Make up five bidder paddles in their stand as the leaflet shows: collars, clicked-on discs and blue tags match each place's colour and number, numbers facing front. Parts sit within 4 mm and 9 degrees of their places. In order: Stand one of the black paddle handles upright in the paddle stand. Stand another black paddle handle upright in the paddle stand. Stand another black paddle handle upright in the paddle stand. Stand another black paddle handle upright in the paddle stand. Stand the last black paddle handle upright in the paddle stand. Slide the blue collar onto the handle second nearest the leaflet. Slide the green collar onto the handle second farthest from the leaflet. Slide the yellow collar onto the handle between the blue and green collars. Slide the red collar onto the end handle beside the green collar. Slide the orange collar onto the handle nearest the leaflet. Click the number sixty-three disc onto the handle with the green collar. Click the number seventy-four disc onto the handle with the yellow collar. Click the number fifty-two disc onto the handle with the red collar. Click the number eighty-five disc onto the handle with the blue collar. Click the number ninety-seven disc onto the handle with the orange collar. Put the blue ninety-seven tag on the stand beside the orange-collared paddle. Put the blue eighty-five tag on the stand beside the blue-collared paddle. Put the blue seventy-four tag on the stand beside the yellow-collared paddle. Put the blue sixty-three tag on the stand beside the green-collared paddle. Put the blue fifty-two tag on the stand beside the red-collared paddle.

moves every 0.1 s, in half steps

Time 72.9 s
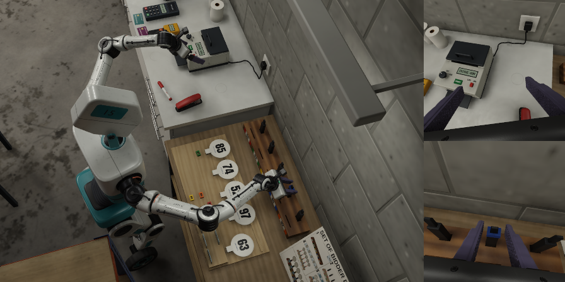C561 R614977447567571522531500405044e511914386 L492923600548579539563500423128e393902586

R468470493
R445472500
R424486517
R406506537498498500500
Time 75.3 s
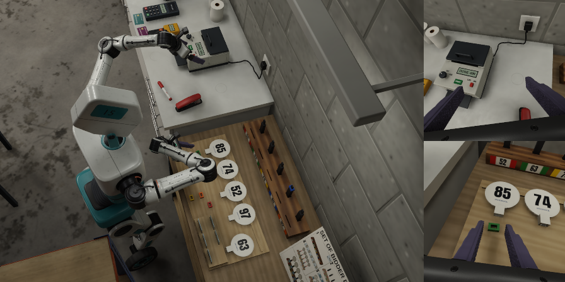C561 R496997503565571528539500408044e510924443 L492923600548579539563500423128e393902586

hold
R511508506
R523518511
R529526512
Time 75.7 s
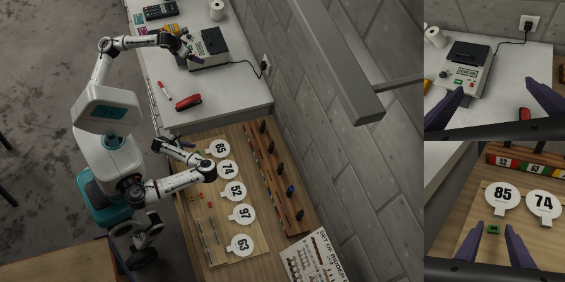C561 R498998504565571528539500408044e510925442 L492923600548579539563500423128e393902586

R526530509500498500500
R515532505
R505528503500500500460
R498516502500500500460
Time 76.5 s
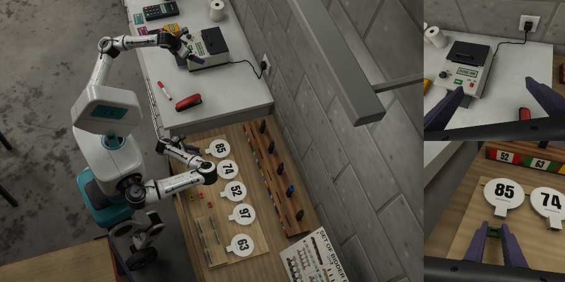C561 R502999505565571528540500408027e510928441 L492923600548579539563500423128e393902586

R518458500
R551446499500502500500
R584442500500504500500
R609442501500504500500
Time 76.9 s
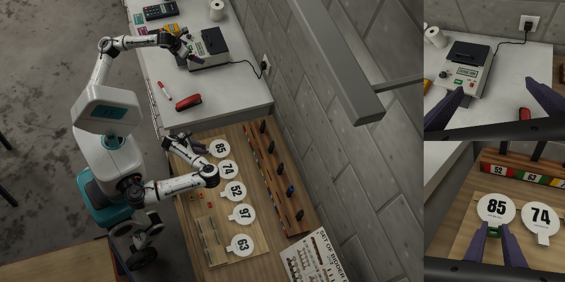C561 R510997505565571527539500408027e513920433 L492923600548579539563500423128e393902586

R621446500500504500500
R625448499502504500500
R627450499
R629452498500504498500e500476465
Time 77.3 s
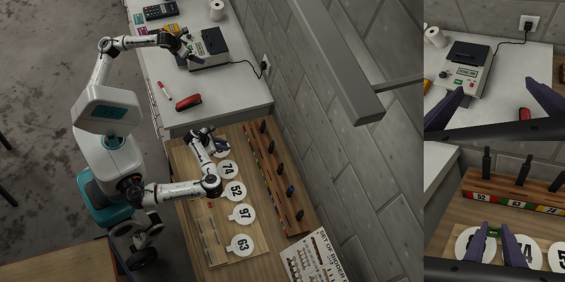C561 R540984505566571525536500407027e515913419 L492923600548579539563500423128e393902586

R629454500e499482478
R627456501502504500500e499488486
R627456499502504500500
R620458498
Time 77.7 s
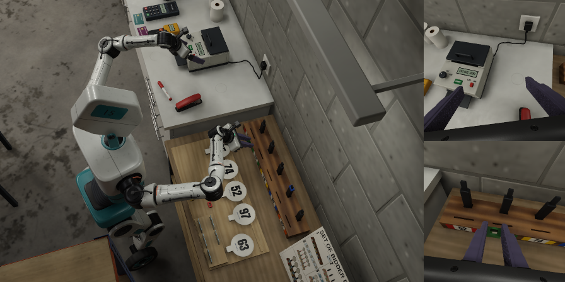C561 R565975505566571523533500406027e515910416 L492923600548579539563500423128e393902586

R606464499500504498500
R580472501
R551482501
R525492501
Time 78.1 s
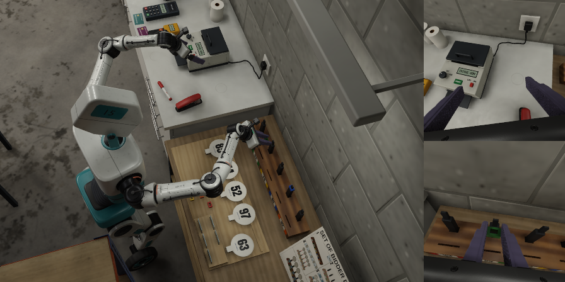C561 R587967505567571522531500405027e514911420 L492923600548579539563500423128e393902586

hold
hold
R498502502500502500500
hold
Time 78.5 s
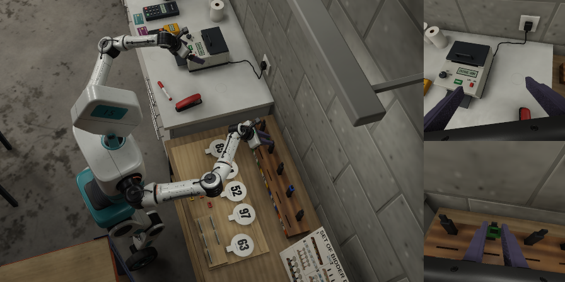C561 R587967505567571522531500405027e514911421 L492923600548579539563500423128e393902586

hold
R515498505
R531498510
R535504511
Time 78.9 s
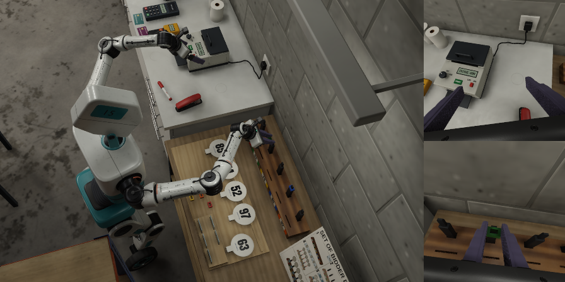C561 R590967505567571521530500405027e514912424 L492923600548579539563500423128e393902586

R528508508
R515512505
R505516503
R502522500
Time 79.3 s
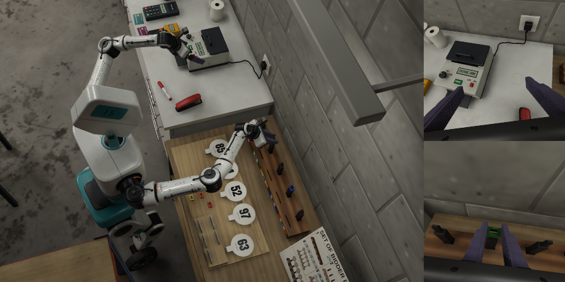C561 R595969507567571521530500405027e514914427 L492923600548579539563500423128e393902586

R502522500
R500514500
hold
hold
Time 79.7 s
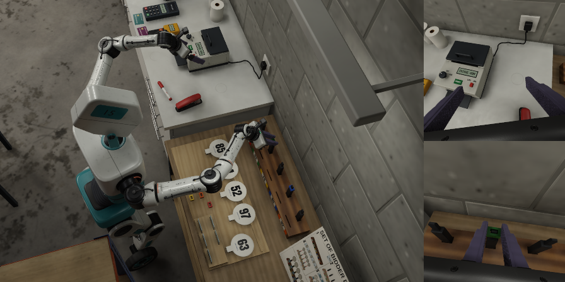C561 R595973507567571521530500405027e514916427 L492923600548579539563500423128e393902586

hold
hold
R500510500
R500520500e498500500
R500522500e500506502
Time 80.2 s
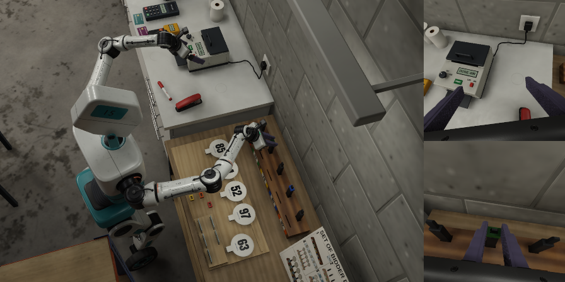C561 R595975507568571521530500405027e514916427 L492923600548579539563500423128e393902586

R500516500502500500517e501508496
R500512498e502504498
hold
hold
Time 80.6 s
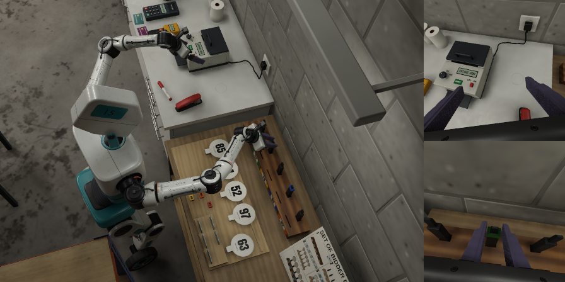C561 R595977507568570522530501405042e514917427 L492923600548579539563500423128e393901586

hold
hold
R498496500 L499502496500500500460
R485482495 L496512480500496500460
R471464490 L489522461502492498460
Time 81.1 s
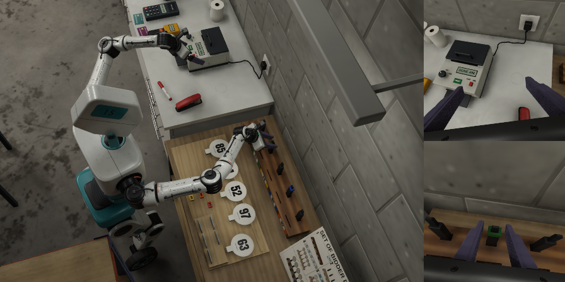C561 R593976507568570522530501405044e514916426 L492924598547579540564500423128e393902587

R464444487501498496500 L483534434503488497500
R462424486502496489500 L478542411503484497460
R462400486506496482500 L474546393502484498460
R464380487507494478500e490446447 L473548385502484498460
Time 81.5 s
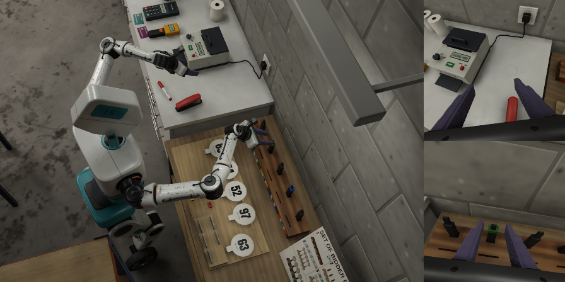C561 R585959504573564525532501405044e514908415 L487932580545576547572500431071e396902586

R462370488507494478500 L473552385502484500473
R462368488508494480500 L473556385502486500500e560468466
R464368487508496480500 L473560387502486500500e559438450
R462368486508496480500 L472564391502486498500e565432434
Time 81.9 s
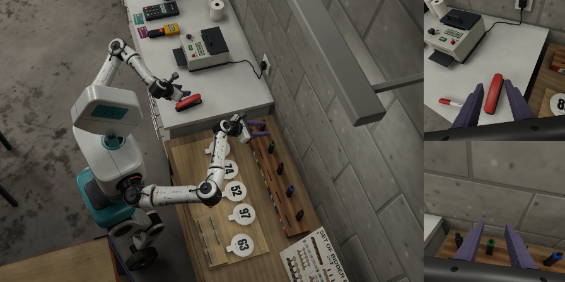C561 R577931501581550532537501407044e511897405 L481945555541574553579500439044e408895579

R460368486506496482500 L473574397500486500500e575444424
R462368488507496484500 L476582401500488500500e583456412
R462370488507496484500 L478590409502488500500e592488408
R460370486507496484500 L480596416502488498500e591510404
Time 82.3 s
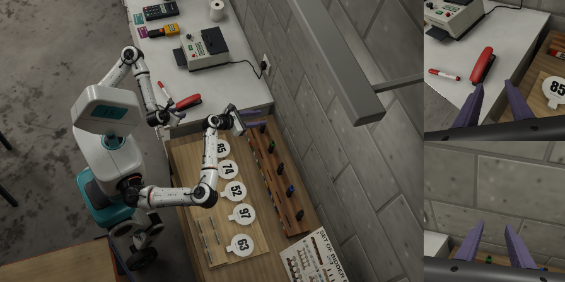C561 R568902498585537537540500408044e506888399 L476962534536572559585501447044e427887560

R460370486507496484500 L482604426500488498500e583524404
R460368486507496484500 L482610436500488500500e576548409
R461368488507496484500 L486608446500490500500
R461370488509496484500 L489598457500492498500
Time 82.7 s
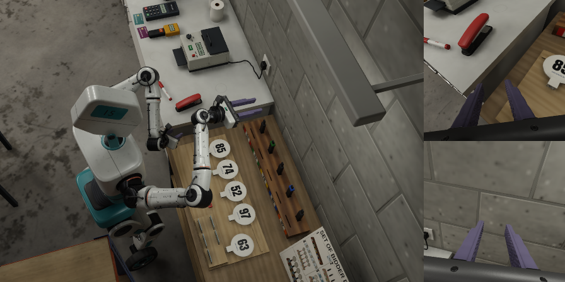C561 R559873495588525542543500410044e500880396 L472986519531571563589501455044e444897539

R461368488508496482500e472464492 L492574471
R458368487508494482500e470462494 L496550480498498500500e518548482
R456366487508494482500e471466498 L498524490e510532498
R458368487510496481500e472468504
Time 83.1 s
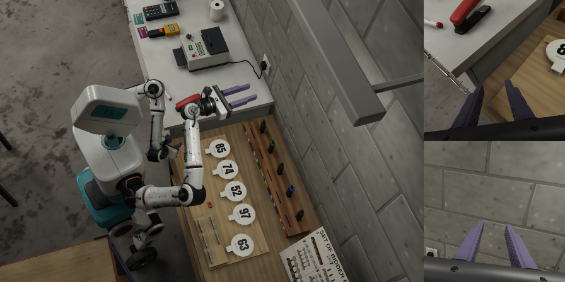C561 R550844492588510546546500411044e494872395 L471997515530571564591500458044e449907533

R460368486510496481500e471470506 L500500500500500500500
R460368486512494479500e471472506
R460376486514494479500
R464390487512494479500
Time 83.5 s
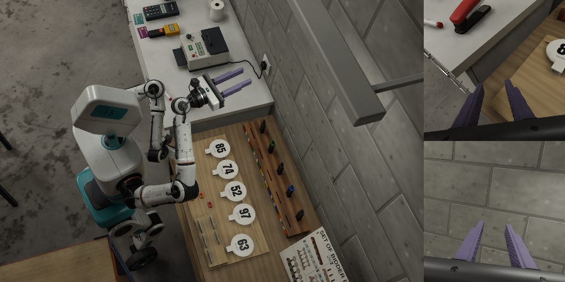C561 R541816489587494550550500413044e488866396 L471997515530571564591500458044e449908534

R474414491511496483500
R483444496508498488500
R491472498505498493500
hold
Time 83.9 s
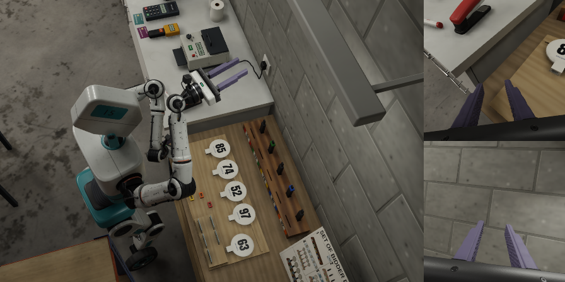C561 R537802488584483551552500415044e486864398 L471997515530571564591500458044e449908534

hold
hold
hold
hold
B500500497
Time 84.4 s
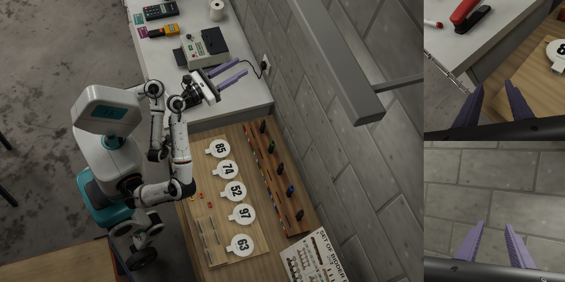C561 R537802488584483551552501415044e486864398 L471997515530571564591500458044e449908534

B500500490
B500500479
B500500467
R501500496 L502500498 B500500457
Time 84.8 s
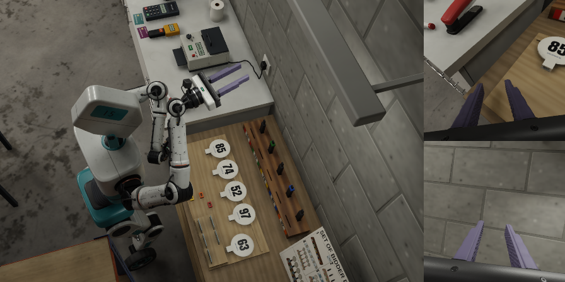C561 R539802480587483546547501412044e482864392 L474997510534571562588500452044e454908530

B500500448
B500500440
B500500433
B500500428
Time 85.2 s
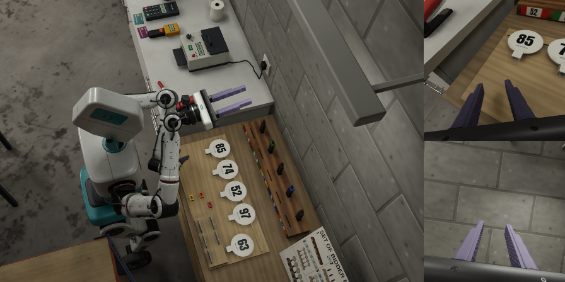C561 R541802454594483530530501405044e470864378 L483997495544571555578500437044e466908519

R500500498 B500500424
B500500422
R498500498500502500500 B500500422
B500500424
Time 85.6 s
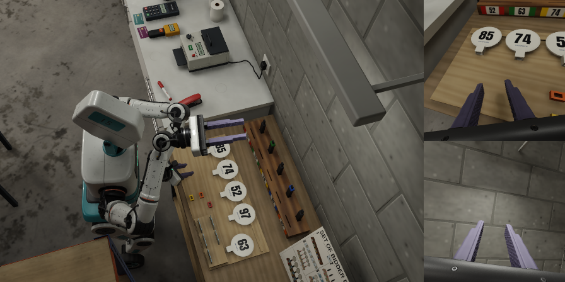C561 R537802424598483510510501401044e449864363 L489997477554571545564500423044e479908501

B500500427
B500500431
B500500437
R500498502 B500500445
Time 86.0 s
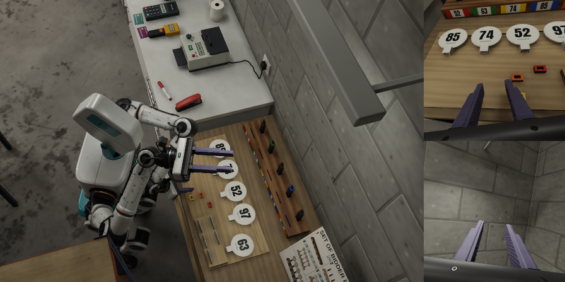C561 R525802391597483486485501401044e428864354 L491997454564571531543500410044e487908482

B500500454
B500500463
R502500502 B500500474
B500500485
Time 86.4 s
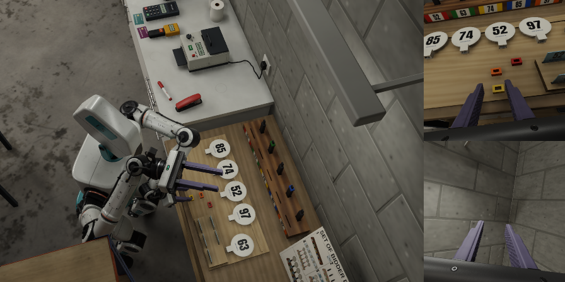C561 R516802377595483474474501403044e416864351 L490997443567571523532500405044e489908472

R503502503498498500500 L500500502
hold
R500500500500500500500
hold
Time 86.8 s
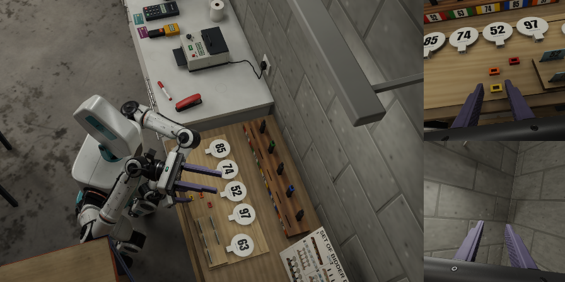C561 R516802376595483474474500403044e416864351 L490997442567571522531500405044e489908471

hold
L511510502
L519518504
L522526505
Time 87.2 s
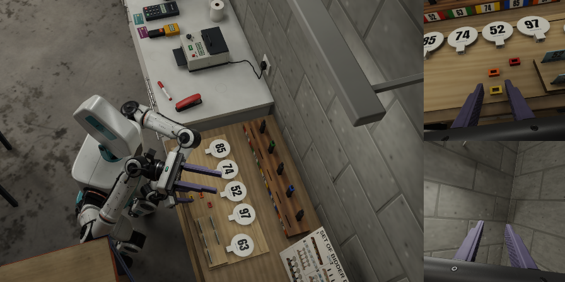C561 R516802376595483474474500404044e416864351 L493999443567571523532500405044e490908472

L519530504
L513530503
L504526501500500500460
L500514500500500500460
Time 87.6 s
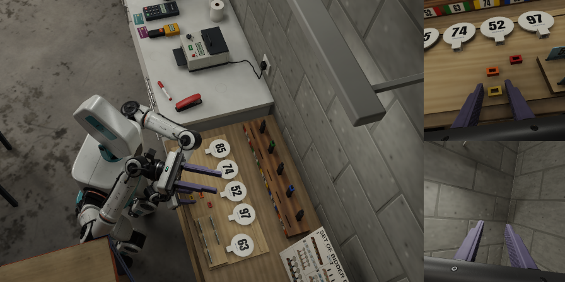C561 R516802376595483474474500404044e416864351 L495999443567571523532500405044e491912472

L500504500498500500460
L500500500498500500460
L500500500500500500490
L500500500500500500490
L500496500500500500490
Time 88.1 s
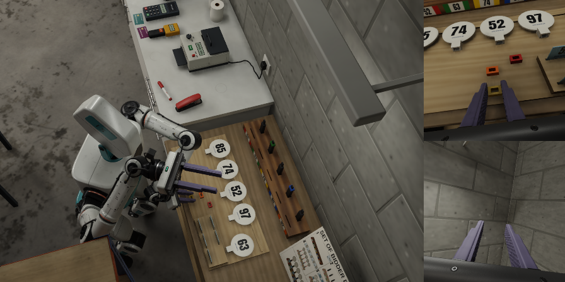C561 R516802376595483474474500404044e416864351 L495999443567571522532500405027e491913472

L504480501
L517464504
L546458514
L577460526
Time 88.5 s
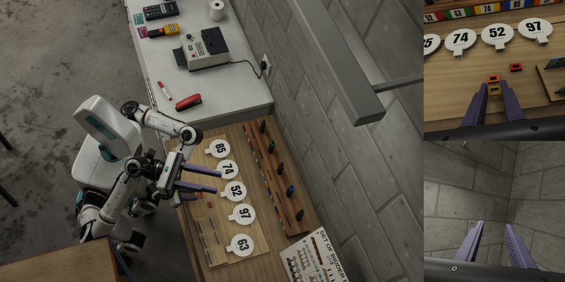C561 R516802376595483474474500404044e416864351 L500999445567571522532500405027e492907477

L601462533
L610462535
L614460534e509462578
L614460534e504466573
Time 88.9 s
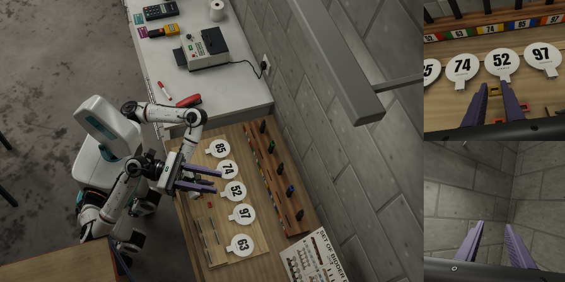C561 R516802376595483474474500403044e416864351 L520992451567571522532500405027e496899495

L614460536
L614460536500502498500
L614460536
L614462536e506514556
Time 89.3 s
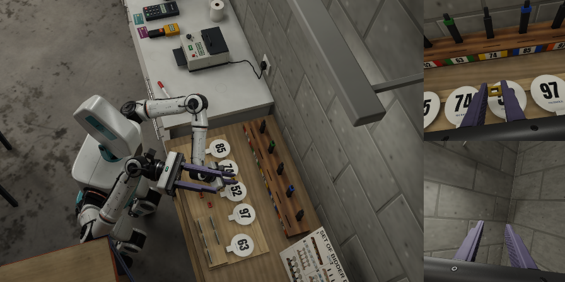C561 R516802376595483474474500403044e416864351 L545984459567571522531500405027e497896509

L614462536e508520545
L614464536e505514530
L614462534e503510514
L612462533e504512501
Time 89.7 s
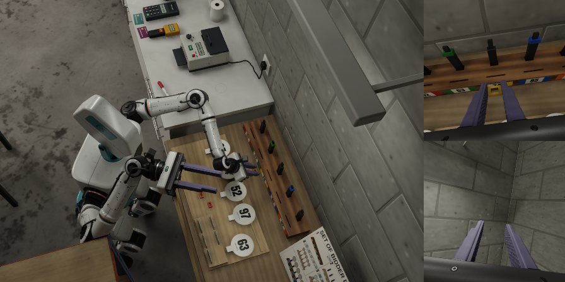C561 R516802376595483474474500404044e416864351 L574974468567571522531500405027e498899516

L605466530
L592470527500502498500
L568476520
L543486511
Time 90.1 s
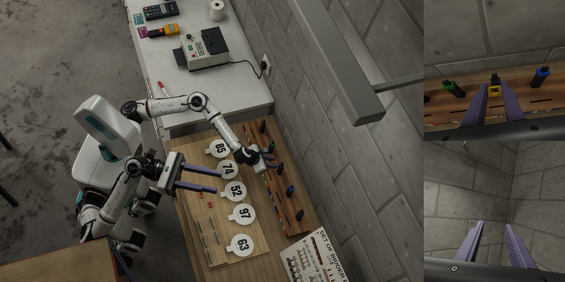C561 R516802376595483474474500404044e416864351 L594968475567571522531500405027e499903514

L521494502
hold
L500500498
hold
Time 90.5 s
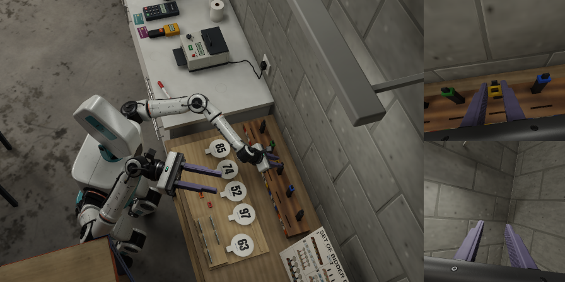C561 R516802376595483474474500404044e416864351 L596967475568570521530500405027e500904513

L502500500
L515500505
L531500510
L535502511
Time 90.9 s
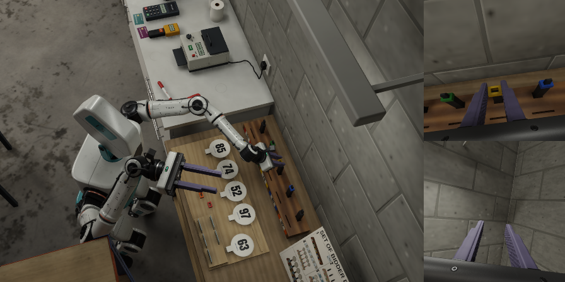C561 R516802376595483474474500404044e416864351 L601967476567571522531500405027e500905511

L530508508
L517512504
L506518501
L500522500
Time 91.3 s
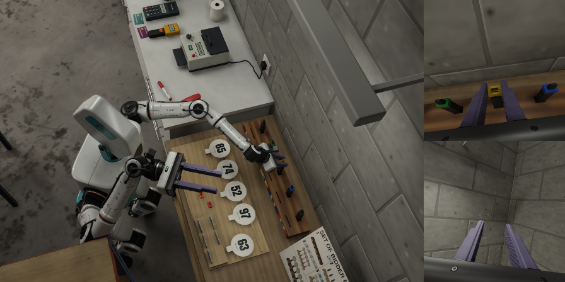C561 R516802376595483474474500404044e416864351 L604970477568570521530500405027e501909509

L500522500
L500514502
hold
hold
hold
